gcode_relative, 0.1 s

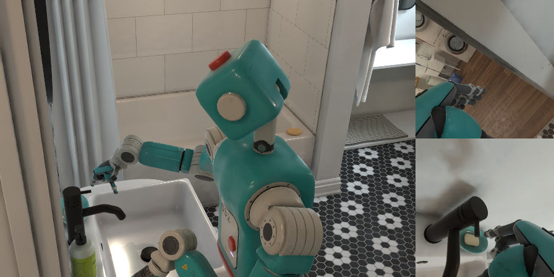R 262 -468 310, 4 -4 -100, 76 -64 6, 44, tips 10 -8 81, 10 65 83, 4 29 49, -6 27 44, -14 26 39. L 254 -26 327, 0 0 -100, -100 0 0, 63, tips 10 8 81, 14 -69 82, 3 -70 83, -8 -70 80, -19 -69 68. Camera 392 751 1178, -29 -81 -51, -95 31 3

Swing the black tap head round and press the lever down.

T1 G91 G1 X-17.9 Y6.4 Z8.7 A0.0 B0.0 C0.0 S46.1
T2 G91 G1 X-0.4 Y0.5 Z0.1
